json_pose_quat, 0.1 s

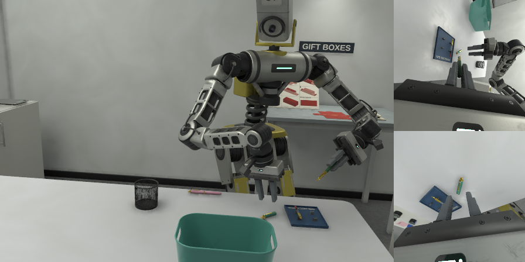R 401 -254 72, 0 26 -97, -85 -50 -13, 32. L 416 -10 149, 10 -86 -50, -35 -50 79, 10. Base. Camera 1198 -893 528, -87 42 -25, 43 90 3
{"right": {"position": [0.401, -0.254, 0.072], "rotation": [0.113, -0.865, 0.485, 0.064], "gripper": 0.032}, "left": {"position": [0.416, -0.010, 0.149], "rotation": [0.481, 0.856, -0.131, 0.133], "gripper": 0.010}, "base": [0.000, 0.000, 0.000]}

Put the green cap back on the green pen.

{"right": {"position": [0.401, -0.254, 0.070], "rotation": [0.113, -0.791, 0.592, 0.104]}, "left": {"gripper": 0.006}}
